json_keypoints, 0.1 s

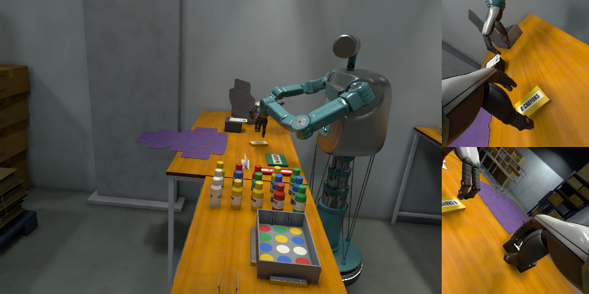R 498 -295 108, 24 10 -97, 89 37 26, 30, tips 15 24 124, 21 69 125, 4 69 125. L 472 -61 83, 0 0 -100, -29 96 0, 82, tips 15 2 125, 21 -95 125, 4 -95 125. Base. Camera 585 1820 658, 6 -94 -34, -99 -8 6
{"right": {"points": [469.3, -307.7, 223.4, 475.8, -304.7, 101.0, 520.7, -286.1, 114.2], "thumb": [15.0, 24.1, 124.2], "index": [20.7, 69.3, 125.2], "middle": [4.1, 69.5, 125.3]}, "left": {"points": [472.7, -61.6, 203.0, 457.5, -12.3, 83.2, 487.2, -110.2, 82.9], "thumb": [15.1, 2.2, 124.5], "index": [21.4, -95.0, 125.3], "middle": [4.4, -95.1, 125.3]}, "base": [0.0, 0.0, 0.000]}

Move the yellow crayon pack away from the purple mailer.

{"right": {"points": [469.2, -307.6, 223.4, 475.8, -304.6, 101.1, 520.5, -286.0, 114.3], "thumb": [15.1, 24.2, 124.2], "index": [20.7, 69.4, 125.1], "middle": [3.9, 68.9, 125.3]}, "left": {"points": [473.4, -71.3, 203.5, 458.9, -22.7, 83.4, 488.8, -120.2, 83.6], "thumb": [15.2, 2.1, 124.6], "index": [21.3, -95.2, 125.2], "middle": [4.4, -94.9, 125.3]}}
